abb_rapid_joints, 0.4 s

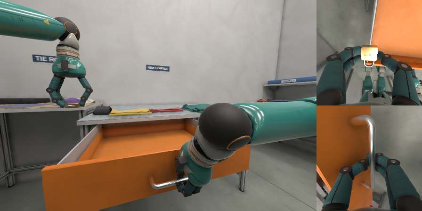R joints 64 63 -63 139 23 -89 -92, 433 -175 49, 54 0 -84, -84 0 -54, 0, tips 0 0 143, 12 3 145, -12 3 145. L joints 114 49 -59 71 -92 104 -40, 619 149 268, 0 -1 -100, 6 -100 1, 34, tips 0 26 145, 12 -25 146, -12 -25 146. Torso joints 353. Base. Head -17 6. Camera 179 -27 294, 95 -29 -10, -30 -96 0
T_ROB_R: MoveAbsJ [64.3,63.2,-62.7,138.8,23.1,-88.7,-92.0], vmax, fine, tool0;
T_ROB_R: g_MoveTo 0.0;
T_ROB_R: Set_thumb [0.0,0.0,142.7];
T_ROB_R: Set_index [11.5,2.8,145.0];
T_ROB_R: Set_middle [-11.5,3.3,144.8];
T_ROB_L: MoveAbsJ [113.6,49.4,-59.2,70.5,-92.0,104.1,-40.1], vmax, fine, tool0;
T_ROB_L: g_MoveTo 33.9;
T_ROB_L: Set_thumb [0.0,26.0,145.2];
T_ROB_L: Set_index [11.5,-25.1,146.2];
T_ROB_L: Set_middle [-11.5,-24.8,145.9];
Set_torso [353.4];
Set_base [0.0,0.0,0.0];
Set_head [-17.2,5.7];

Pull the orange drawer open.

T_ROB_R: MoveAbsJ [64.4,63.2,-62.5,139.6,23.4,-89.1,-91.8], vmax, fine, tool0;
T_ROB_R: Set_thumb [0.0,19.1,130.1];
T_ROB_R: Set_index [11.5,-13.5,135.1];
T_ROB_R: Set_middle [-11.5,-11.7,135.8];
T_ROB_L: MoveAbsJ [113.6,49.5,-59.2,70.9,-92.0,104.2,-39.9], vmax, fine, tool0;
T_ROB_L: g_MoveTo 18.8;
T_ROB_L: Set_thumb [0.0,0.2,135.7];
T_ROB_L: Set_index [11.5,-4.1,139.2];
T_ROB_L: Set_middle [-11.5,-5.7,139.8];
Set_base [-4.3,-0.4,0.0];
Set_head [-17.1,5.8];
